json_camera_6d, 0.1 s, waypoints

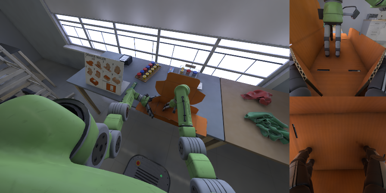R 228 123 787, 0 61 79, -92 -31 24, 126, tips 18 -74 146, 18 74 146, -18 74 146, -18 -74 147. L 110 89 794, 89 45 -7, -40 72 -57, 126, tips 18 98 130, 18 -100 130, -18 -96 133, -18 96 133. Base. Camera 1488, 0 -62 -79
{"right": {"position": [0.228, 0.123, 0.787], "rotation": [-0.395, 0.725, -0.564, -0.919, -0.311, 0.244], "gripper": 0.126, "thumb": [0.018, -0.074, 0.146], "index": [0.018, 0.074, 0.146], "middle": [-0.018, 0.074, 0.146], "ring": [-0.018, -0.074, 0.147]}, "left": {"position": [0.110, 0.089, 0.794], "rotation": [0.204, -0.533, -0.821, -0.402, 0.719, -0.566], "gripper": 0.126, "thumb": [0.018, 0.098, 0.130], "index": [0.018, -0.100, 0.130], "middle": [-0.018, -0.096, 0.133], "ring": [-0.018, 0.096, 0.133]}, "base": [0.000, 0.000, 0.000]}

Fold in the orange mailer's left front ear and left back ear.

{"right": {"position": [0.228, 0.129, 0.791], "rotation": [-0.398, 0.716, -0.574, -0.918, -0.312, 0.247], "gripper": 0.117, "thumb": [0.018, -0.070, 0.147], "index": [0.018, 0.072, 0.147], "middle": [-0.018, 0.070, 0.147], "ring": [-0.018, -0.071, 0.147]}, "left": {"position": [0.110, 0.089, 0.794], "rotation": [0.203, -0.532, -0.822, -0.415, 0.714, -0.564], "gripper": 0.126, "thumb": [0.018, 0.084, 0.139], "index": [0.018, -0.079, 0.143], "middle": [-0.018, -0.075, 0.145], "ring": [-0.018, 0.074, 0.144]}, "base": [0.000, 0.000, 0.000]}
